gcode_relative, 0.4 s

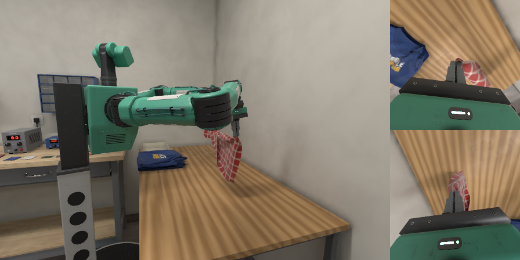R 530 -414 331, 14 -4 -99, -95 29 -14, 3. L 654 -19 332, 14 -4 -99, 29 -95 8, 2. Base. Camera -98 -1018 477, 54 83 -15, 84 -55 1

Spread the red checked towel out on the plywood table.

T1 G91 G1 X0.0 Y0.0 Z0.0 A0.0 B0.0 C0.0 S5.5
T2 G91 G1 X0.0 Y0.0 Z0.0 A0.0 B0.0 C0.0 S5.3
